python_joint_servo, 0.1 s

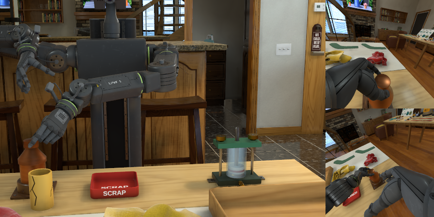R joints -8 103 26 142 77 -57 132, 432 -213 290, 34 70 -62, 72 -62 -31, 81, tips 13 -10 103, 18 89 104, 3 90 105, -11 90 102, -24 88 86. L joints 82 -1 -93 66 40 -41 114, 630 -202 145, 11 -71 -69, -99 -14 -2, 27, tips 11 -11 105, 12 -66 105, 5 -36 55, -8 -34 50, -18 -33 45. Torso joints 591. Base. Camera 1762 73 447, -98 7 -19, 8 100 -1
right.servo_j([-0.137, 1.806, 0.456, 2.481, 1.342, -0.994, 2.304])
right.gripper.move(0.081)
right.move_thumb(0.013, -0.010, 0.103)
right.move_index(0.018, 0.089, 0.104)
right.move_middle(0.003, 0.090, 0.105)
right.move_ring(-0.011, 0.090, 0.102)
right.move_little(-0.024, 0.088, 0.086)
left.servo_j([1.438, -0.016, -1.619, 1.156, 0.705, -0.710, 1.992])
left.gripper.move(0.027)
left.move_thumb(0.011, -0.011, 0.105)
left.move_index(0.012, -0.066, 0.105)
left.move_middle(0.005, -0.036, 0.055)
left.move_ring(-0.008, -0.034, 0.050)
left.move_little(-0.018, -0.033, 0.045)
torso.move(0.591)
base.move(0.000, 0.000, 0.000)

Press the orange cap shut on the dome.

left.servo_j([1.464, 0.000, -1.604, 1.183, 0.735, -0.734, 1.975])
left.gripper.move(0.042)
left.move_thumb(0.012, -0.001, 0.105)
left.move_index(0.013, -0.077, 0.105)
left.move_middle(0.005, -0.036, 0.061)
left.move_ring(-0.008, -0.034, 0.052)
left.move_little(-0.018, -0.033, 0.048)
